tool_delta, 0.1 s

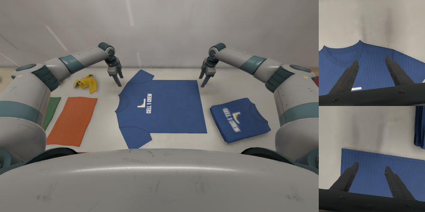R 326 671 566, 0 100 0, -1 0 -100, 73. L -298 671 572, 0 100 0, 1 0 100, 73. Base. Head 0 62. Camera 1627, 0 88 47, 100 0 0

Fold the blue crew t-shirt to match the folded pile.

R501485536500500500481 L498516537500500500481 B500500500
